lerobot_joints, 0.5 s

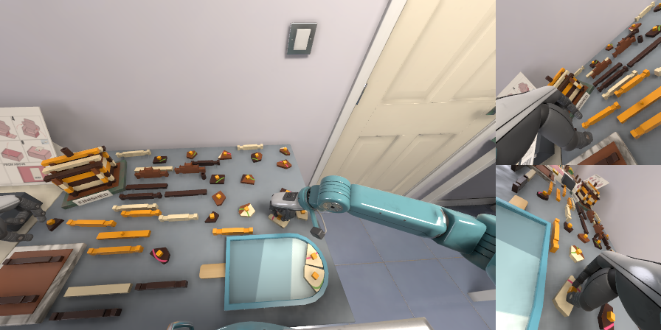R joints 49 52 -68 121 49 -52 13, 407 -130 29, 0 0 -100, 59 81 0, 3, tips 15 32 124, 16 58 125, 7 43 73. L joints 29 120 -56 121 76 -15 34, 361 510 152, 0 0 -100, -100 -8 0, 18, tips 15 -24 124, 16 -69 125, 6 -44 75. Torso joints 295. Base. Head -4 46. Camera 153 -6 551, 69 -5 -72, -7 -100 0
{"right_j1.pos": 49.2, "right_j2.pos": 52.0, "right_j3.pos": -68.4, "right_j4.pos": 121.2, "right_j5.pos": 48.6, "right_j6.pos": -52.4, "right_j7.pos": 12.9, "right_grip.pos": 3, "right_thumb_x.pos": 15.3, "right_thumb_y.pos": 32.2, "right_thumb_z.pos": 124.5, "right_index_x.pos": 16.2, "right_index_y.pos": 57.8, "right_index_z.pos": 125.4, "right_middle_x.pos": 6.7, "right_middle_y.pos": 43.2, "right_middle_z.pos": 73.2, "left_j1.pos": 29.0, "left_j2.pos": 119.9, "left_j3.pos": -56.1, "left_j4.pos": 120.7, "left_j5.pos": 76.3, "left_j6.pos": -15.3, "left_j7.pos": 33.9, "left_grip.pos": 18, "left_thumb_x.pos": 15.4, "left_thumb_y.pos": -23.8, "left_thumb_z.pos": 124.3, "left_index_x.pos": 15.6, "left_index_y.pos": -69.3, "left_index_z.pos": 125.2, "left_middle_x.pos": 6.2, "left_middle_y.pos": -43.5, "left_middle_z.pos": 74.7, "t1.pos": 295.5, "forward.pos": 0.0, "left.pos": 0.0, "turn_left.pos": 0.0, "pan.pos": -4.0, "tilt.pos": 46.3}

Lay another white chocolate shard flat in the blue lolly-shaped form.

{"right_j1.pos": 52.4, "right_j2.pos": 53.3, "right_j3.pos": -66.9, "right_j4.pos": 124.4, "right_j5.pos": 53.3, "right_j6.pos": -55.6, "right_j7.pos": 12.0, "right_grip.pos": 0, "right_thumb_x.pos": 16.0, "right_thumb_y.pos": 37.4, "right_thumb_z.pos": 123.7, "right_index_x.pos": 16.2, "right_index_y.pos": 52.8, "right_index_z.pos": 124.4, "right_middle_x.pos": 6.7, "right_middle_y.pos": 43.2, "right_middle_z.pos": 69.0, "left_j1.pos": 29.0, "left_j2.pos": 119.9, "left_j3.pos": -56.1, "left_j4.pos": 120.7, "left_j5.pos": 76.3, "left_j6.pos": -15.3, "left_j7.pos": 33.9, "left_grip.pos": 18, "left_thumb_x.pos": 15.3, "left_thumb_y.pos": -24.3, "left_thumb_z.pos": 123.9, "left_index_x.pos": 15.2, "left_index_y.pos": -68.8, "left_index_z.pos": 125.0, "left_middle_x.pos": 6.2, "left_middle_y.pos": -43.5, "left_middle_z.pos": 74.9, "t1.pos": 295.5, "forward.pos": -0.2, "left.pos": -0.1, "turn_left.pos": 0.0, "pan.pos": -4.0, "tilt.pos": 46.3}
